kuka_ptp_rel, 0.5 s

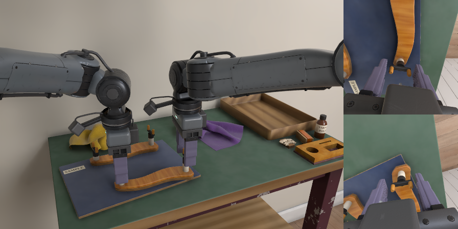R joints -15 3 -29 95 31 -80 101, 288 -108 71, 0 0 -100, -98 21 0, 55. L joints 15 16 -53 82 -61 -65 8, 308 59 60, 0 0 -100, -97 23 0, 52. Torso joints 742. Base. Camera -294 221 480, 82 -41 -41, -44 -90 0

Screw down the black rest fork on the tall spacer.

R: PTP_REL {A1 0.80, A2 3.22, A3 -3.19, A4 5.05, A5 2.73, A6 -4.87, A7 0.82}
L: PTP_REL {A1 -1.84, A2 -1.82, A3 6.03, A4 3.62, A5 -10.79, A6 -4.43, A7 6.03}
L: GRIP(54.9)
